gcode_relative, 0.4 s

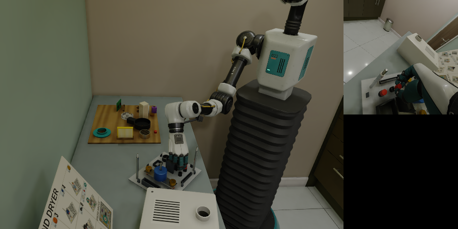R 586 -131 62, -1 2 -100, 67 75 1, 6, tips 15 34 124, 24 56 126, 7 56 125, -10 42 56, -22 42 51. Base. Camera 1308 324 761, -71 -51 -48, -62 78 8

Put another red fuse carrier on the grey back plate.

G91 G1 X-0.9 Y0.9 Z-6.1 A-0.2 B-1.0 C0.0 S0.0
M100 (index) -0.3 -1.3 0.0
M100 (ring) 0.4 1.1 -1.1
